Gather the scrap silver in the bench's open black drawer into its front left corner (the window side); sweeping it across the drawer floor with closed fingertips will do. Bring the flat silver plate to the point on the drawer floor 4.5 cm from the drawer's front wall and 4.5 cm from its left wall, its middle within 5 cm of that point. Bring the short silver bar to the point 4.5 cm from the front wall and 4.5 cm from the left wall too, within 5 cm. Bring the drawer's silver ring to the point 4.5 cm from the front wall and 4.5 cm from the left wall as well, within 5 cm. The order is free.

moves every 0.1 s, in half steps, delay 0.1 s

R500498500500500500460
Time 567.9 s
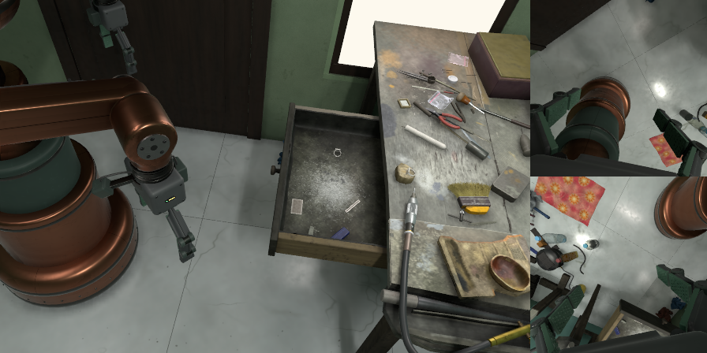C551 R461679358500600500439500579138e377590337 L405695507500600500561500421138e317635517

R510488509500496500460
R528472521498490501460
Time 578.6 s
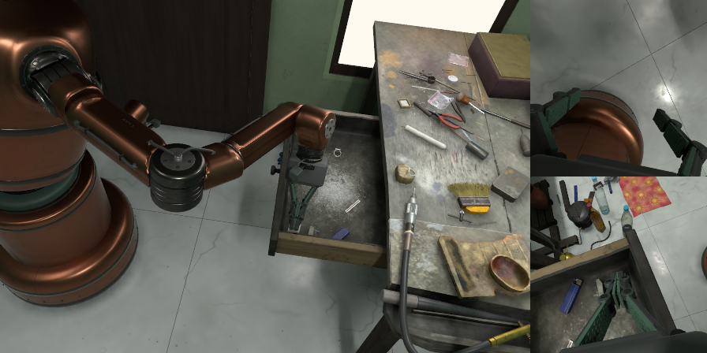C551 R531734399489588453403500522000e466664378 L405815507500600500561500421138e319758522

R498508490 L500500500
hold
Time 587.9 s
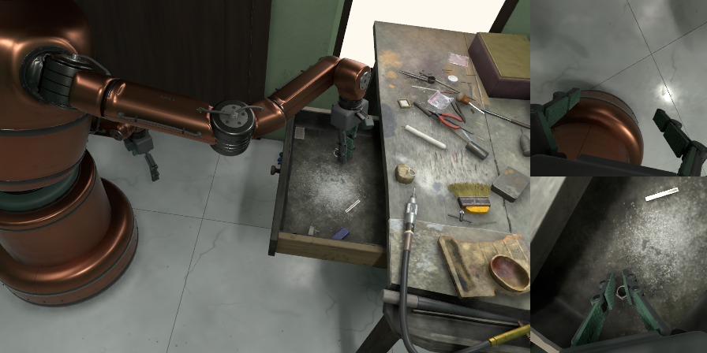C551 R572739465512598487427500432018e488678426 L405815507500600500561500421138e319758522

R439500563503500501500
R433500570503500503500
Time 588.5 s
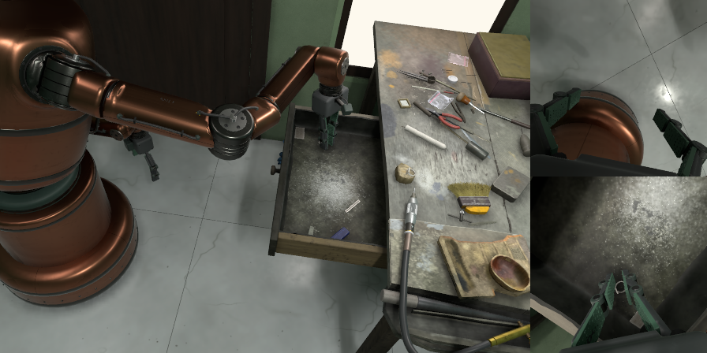C551 R559739479511599488427500432018e488680424 L405815507500600500561500421138e319758522

R468500532503500503500
R480500521
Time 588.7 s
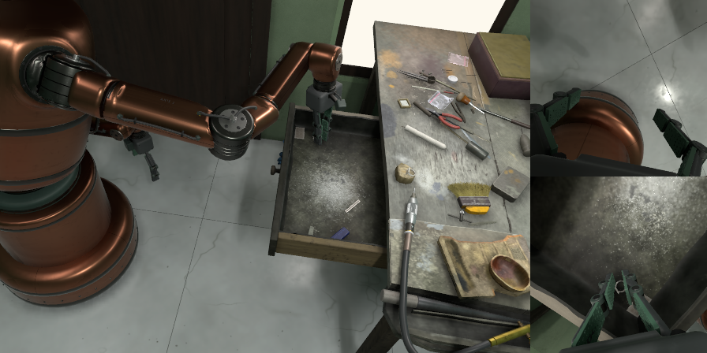C551 R555739484510599489427500432018e488680425 L405815507500600500561500421138e319758522

hold
hold
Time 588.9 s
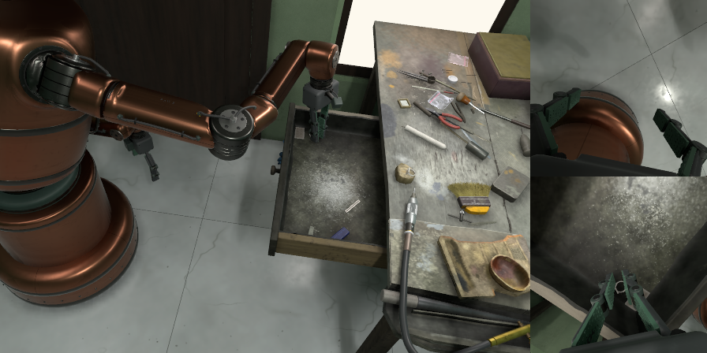C551 R553739486510599490427500432018e488681425 L405815507500600500561500421138e319758522

hold
hold
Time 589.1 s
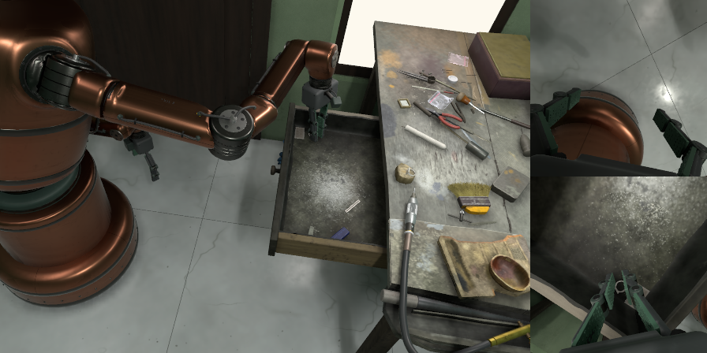C551 R552739486510599490427500432018e488681425 L405815507500600500561500421138e319758522

R504496494
R510492487
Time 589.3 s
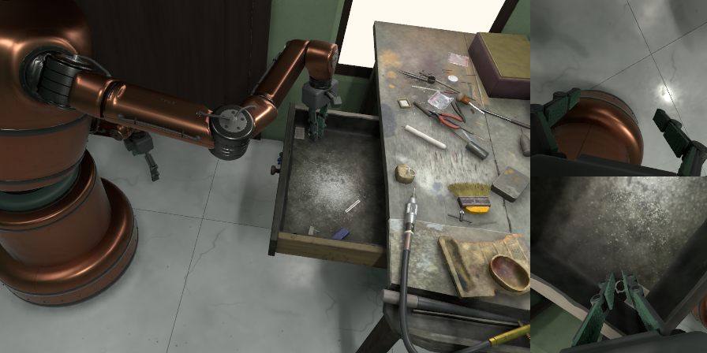C551 R552739486510599490427500432018e488681425 L405815507500600500561500421138e319758522

R521482477
R528472467500500500482
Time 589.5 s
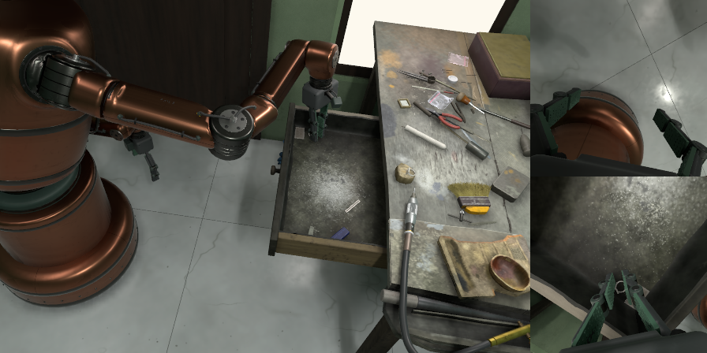C551 R553739486509599490427500432018e488681425 L405815507500600500561500421138e319758522

R530470447
R530472425
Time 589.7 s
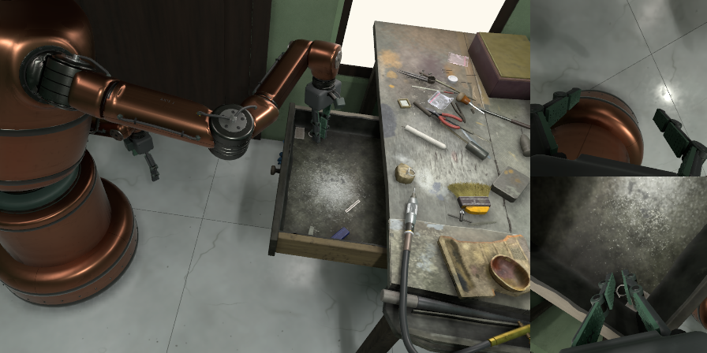C551 R555737483509599490427500432017e488680424 L405815507500600500561500421138e319758522

R532476401497500499500
R534476385
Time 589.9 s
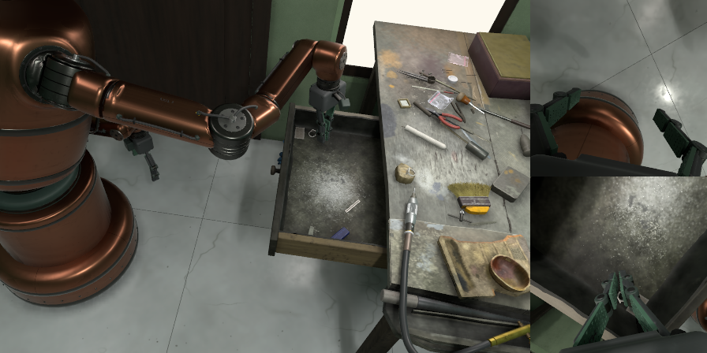C551 R557735479509599490427500432003e487678422 L405815507500600500561500421138e319758522

R535478376497498497500
R536480374
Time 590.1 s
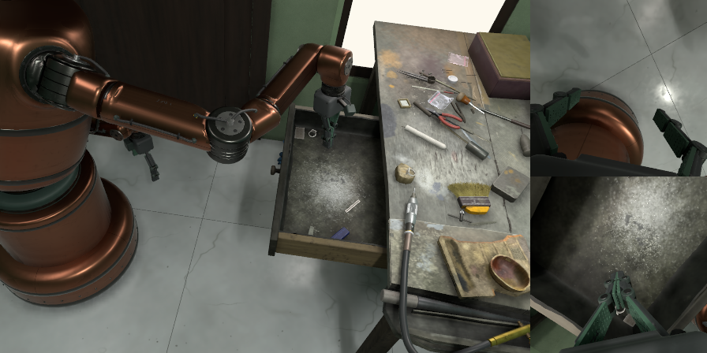C551 R560733470510599489427500432000e487676418 L405815507500600500561500421138e319758522

R534486370e480468435
R535492372
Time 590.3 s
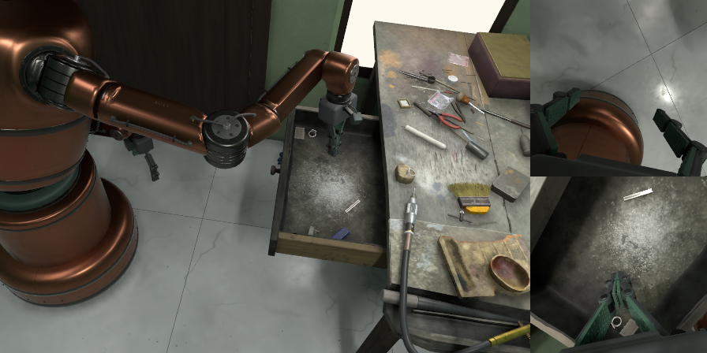C551 R562732460510599489427500432000e485674412 L405815507500600500561500421138e319758522

R535498372497500497500
R535502376
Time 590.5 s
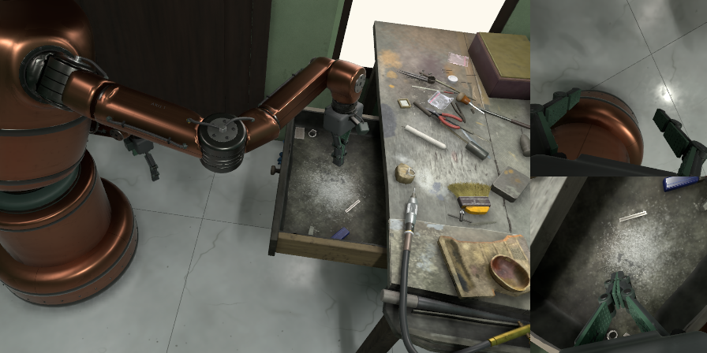C551 R565731450511599489427500431000e484672407 L405815507500600500561500421138e319758522

R530506391497498497500
R523506413
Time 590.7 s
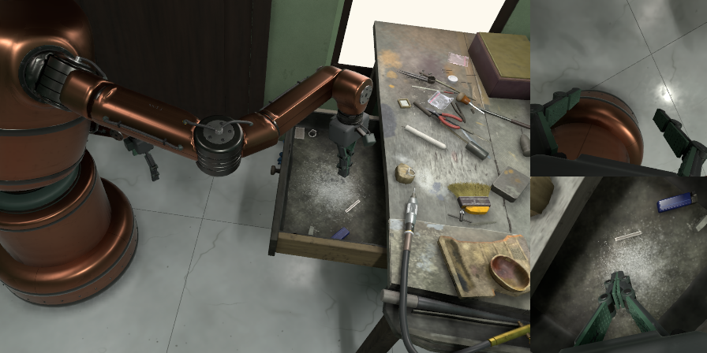C551 R568731440511599488427500431000e482670404 L405815507500600500561500421138e319758522

R514504443
R507502469
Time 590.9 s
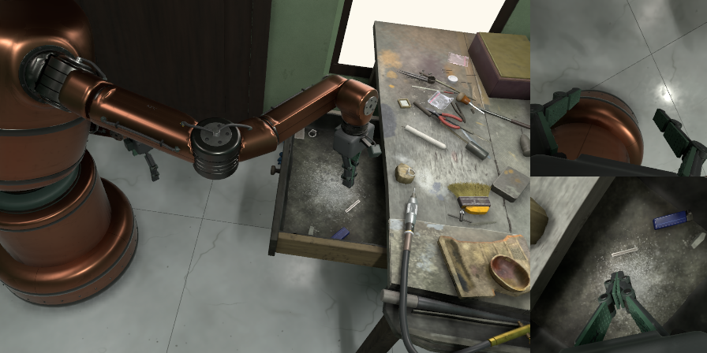C551 R570732433512599488428500431000e481669401 L405815507500600500561500421138e319758522

hold
hold
